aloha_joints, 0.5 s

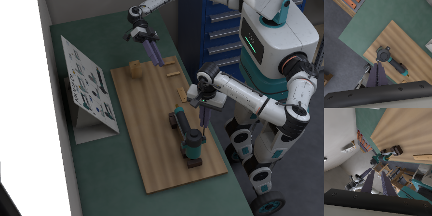R joints 87 48 -89 75 -20 72 52, 510 -99 252, -15 94 -31, -70 -32 -63, 26. L joints 117 53 -97 102 109 -101 -81, 435 265 254, 0 -1 -100, 76 -65 0, 3. Torso joints 392. Base. Camera 817 1167 1487, -16 -63 -76, -96 27 -3
[2.048, 0.925, -1.690, 1.775, 1.910, -1.765, -1.414, 0.03, 1.512, 0.840, -1.549, 1.309, -0.356, 1.263, 0.909, 0.21, 0.392, 0.000, 0.000, 0.000]

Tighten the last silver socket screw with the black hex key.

[2.118, 0.917, -1.783, 1.772, 1.944, -1.725, -0.321, 0.03, 1.509, 0.839, -1.549, 1.307, -0.356, 1.263, 0.906, 0.21, 0.393, 0.000, 0.000, 0.000]
